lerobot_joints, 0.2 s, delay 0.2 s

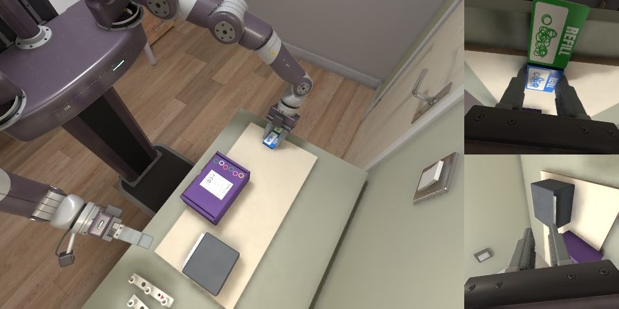R joints 23 24 70 91 -35 -61 -93, 458 -231 185, 81 21 -54, -53 -13 -84, 24. L joints 20 101 -6 41 -152 -59 46, 545 269 29, -4 -45 -89, 100 -10 0, 45. Torso joints 856. Base. Camera 681 -163 777, -27 36 -89, 83 55 -3
{"right_j1.pos": 22.6, "right_j2.pos": 23.6, "right_j3.pos": 69.8, "right_j4.pos": 91.4, "right_j5.pos": -35.3, "right_j6.pos": -61.0, "right_j7.pos": -92.8, "right_grip.pos": 25, "left_j1.pos": 20.1, "left_j2.pos": 100.8, "left_j3.pos": -5.7, "left_j4.pos": 40.9, "left_j5.pos": -151.6, "left_j6.pos": -59.4, "left_j7.pos": 46.2, "left_grip.pos": 47, "t1.pos": 855.7, "forward.pos": 0.0, "left.pos": 0.0, "turn_left.pos": 0.0}

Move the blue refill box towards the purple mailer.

{"right_j1.pos": 22.6, "right_j2.pos": 23.6, "right_j3.pos": 69.8, "right_j4.pos": 91.4, "right_j5.pos": -35.4, "right_j6.pos": -61.0, "right_j7.pos": -92.8, "right_grip.pos": 25, "left_j1.pos": 18.6, "left_j2.pos": 95.8, "left_j3.pos": -3.4, "left_j4.pos": 47.0, "left_j5.pos": -149.8, "left_j6.pos": -55.8, "left_j7.pos": 45.7, "left_grip.pos": 47, "t1.pos": 855.7, "forward.pos": 0.1, "left.pos": 0.0, "turn_left.pos": 0.0}
